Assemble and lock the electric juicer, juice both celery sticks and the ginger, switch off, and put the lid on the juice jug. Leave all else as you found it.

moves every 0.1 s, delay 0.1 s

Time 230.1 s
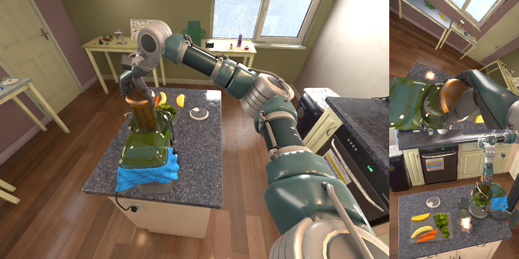C545 R449579366502600497407503536084t515493624i522593625m504591624r487592621l472599605e544557334 E472545

hold
hold
hold
hold
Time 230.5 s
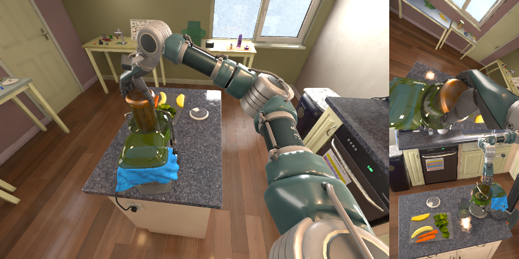C545 R449579366502600497407503536084t515493624i522593625m504590624r487592621l472599605e543557334 E472545

hold
hold
Rt500554498r501493500
hold
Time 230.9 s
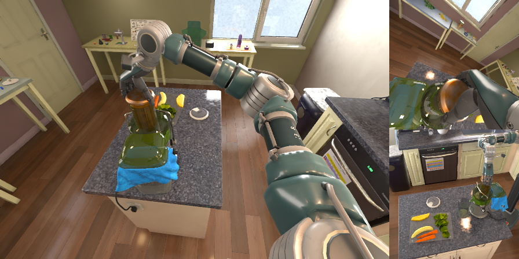C545 R449579366502600497407503536084t515493624i522593625m504590624r487592621l472599605e543557334 E472545

hold
hold
hold
hold
